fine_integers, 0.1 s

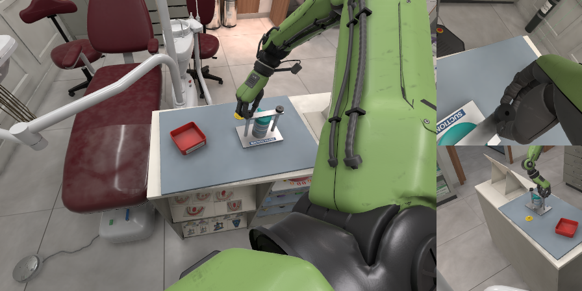R 475 -384 155, 2 -11 -99, -11 99 -11, 19, tips 14 30 124, 24 66 125, 6 64 125, -10 42 57. Base. Camera 114 -37 630, 50 -30 -81, -52 -86 0
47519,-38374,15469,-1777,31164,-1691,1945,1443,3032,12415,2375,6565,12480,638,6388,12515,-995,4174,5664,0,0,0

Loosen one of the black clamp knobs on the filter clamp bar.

47541,-38558,15443,-6440,30501,-1278,434,1651,3933,12162,2287,5968,12308,638,6020,12342,-995,4270,5570,-1,0,1
